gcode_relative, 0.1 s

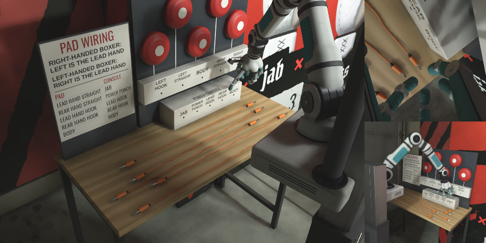R 560 -359 170, 27 -23 -93, -9 -97 21, 104, tips 0 -119 127, 19 -6 147, 18 25 147, -18 25 147, -19 -6 147. Base. Camera -245 955 942, 56 -61 -56, -73 -68 1

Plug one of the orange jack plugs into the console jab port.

G91 G1 X-2.3 Y-11.3 Z-21.3 A-0.7 B1.0 C-1.2 S103.8
